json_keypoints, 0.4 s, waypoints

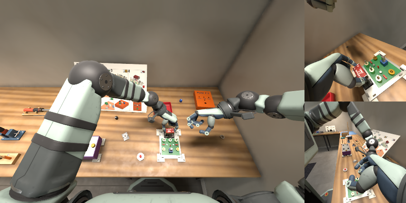R 312 -163 234, -63 44 -64, 57 82 0, 12, tips 14 22 90, 14 57 92, 5 36 62, -8 34 55. L 388 -93 82, -35 0 -94, 2 100 -1, 25, tips 14 -14 105, 13 -65 105, 5 -38 53, -8 -36 47. Base. Head 0 52. Camera 131 -2 645, 62 0 -79, 0 -100 0
{"right": {"points": [387.9, -215.7, 310.9, 303.1, -176.5, 234.1, 321.1, -150.5, 233.9], "thumb": [13.6, 22.4, 90.0], "index": [14.2, 56.9, 91.8], "middle": [5.5, 36.4, 62.3], "ring": [-8.2, 34.0, 55.3]}, "left": {"points": [430.8, -92.4, 193.8, 388.8, -70.1, 81.4, 388.0, -114.9, 81.8], "thumb": [13.6, -14.2, 104.5], "index": [12.9, -65.4, 105.1], "middle": [5.3, -37.7, 52.8], "ring": [-8.4, -35.9, 46.5]}, "base": [0.0, 0.0, 0.000], "head": [-0.001, 0.900]}

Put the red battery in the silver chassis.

{"right": {"points": [387.1, -214.8, 310.7, 302.3, -176.2, 233.4, 320.3, -150.0, 233.2], "thumb": [13.1, 23.0, 89.7], "index": [14.9, 56.8, 91.6], "middle": [5.5, 36.6, 61.5], "ring": [-8.2, 33.7, 55.2]}, "left": {"points": [430.5, -92.2, 174.0, 388.7, -77.9, 61.4, 388.1, -107.2, 61.7], "thumb": [14.8, -37.7, 98.5], "index": [15.4, -42.5, 99.1], "middle": [5.3, -37.2, 53.2], "ring": [-8.4, -35.4, 46.8]}, "base": [0.1, -0.2, 0.000], "head": [-0.015, 0.894]}
